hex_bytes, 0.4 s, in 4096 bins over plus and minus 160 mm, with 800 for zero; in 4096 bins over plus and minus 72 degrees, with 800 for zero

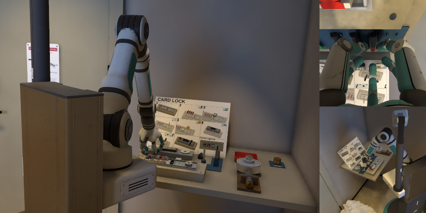R -17 484 1395, 11 91 41, -39 -34 86, 41, tips 0 -28 147, 27 -9 147, 16 23 146, -17 23 147, -27 -9 147. Base. Camera 528, 1 19 98, 100 -5 0

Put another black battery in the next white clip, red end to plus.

7FD7FC8E7800800800BE280080D8007ED80B7FD800800800800800800800800800800800800
